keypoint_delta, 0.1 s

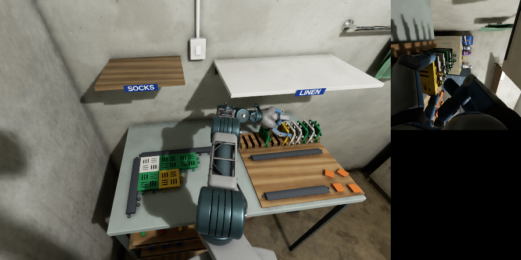R 458 571 700, 97 21 11, 23 -69 -69, 35, tips 0 -71 158, -24 0 96, 0 -17 125, -74 0 160. Base. Camera 1539, 0 67 74, 100 0 0

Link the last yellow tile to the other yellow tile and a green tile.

R501480499503490490497511510t500511500i500500502m500497496r517500501 B500500500
